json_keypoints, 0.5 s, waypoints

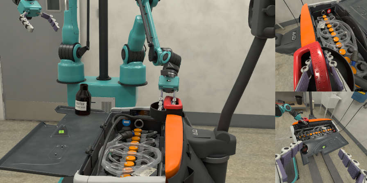R 535 -138 381, 45 63 -63, 83 -56 3, 116. L 612 372 69, 67 -7 -74, -9 -100 1, 22. Camera 1949 371 502, -96 -8 -25, -9 100 2
{"right": {"points": [481.2, -213.9, 456.7, 478.4, -99.9, 379.0, 591.2, -175.7, 382.8]}, "left": {"points": [531.0, 380.1, 157.9, 609.8, 350.6, 69.7, 613.5, 392.8, 69.1]}}

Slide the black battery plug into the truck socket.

{"right": {"points": [481.6, -213.7, 456.4, 478.8, -99.8, 378.8, 591.7, -175.6, 382.7]}, "left": {"points": [532.4, 376.6, 153.6, 615.2, 367.4, 66.7, 615.8, 387.4, 67.4]}}
